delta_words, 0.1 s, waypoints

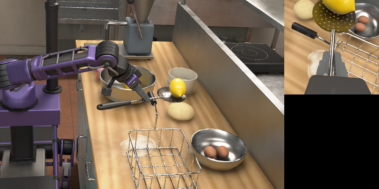R 78 661 1187, 55 76 35, 54 0 -84, 8. Camera 893, 5 48 88, 100 -10 0

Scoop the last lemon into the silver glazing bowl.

R left 13 down 3 away 83 ccw 1 close 8
